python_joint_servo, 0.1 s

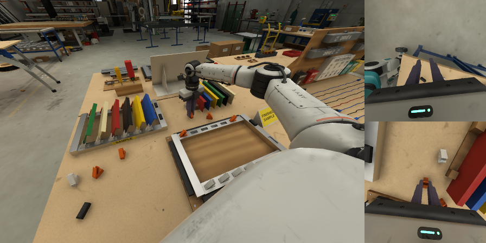R joints 88 47 -95 61 -88 83 14, 570 -402 27, 0 0 -100, 1 -100 0, 15. L joints 118 72 -105 113 103 -98 -36, 391 350 168, 0 0 -100, 97 22 0, 29. Torso joints 358. Base. Head -34 43. Camera 138 -47 482, 60 -41 -68, -57 -82 0
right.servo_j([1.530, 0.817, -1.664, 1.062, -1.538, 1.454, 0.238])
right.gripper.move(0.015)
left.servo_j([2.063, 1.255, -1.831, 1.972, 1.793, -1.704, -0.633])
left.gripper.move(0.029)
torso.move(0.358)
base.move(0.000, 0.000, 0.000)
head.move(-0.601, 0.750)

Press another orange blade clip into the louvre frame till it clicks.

right.servo_j([1.582, 0.839, -1.653, 1.100, -1.534, 1.512, 0.341])
right.gripper.move(0.000)
head.move(-0.599, 0.750)
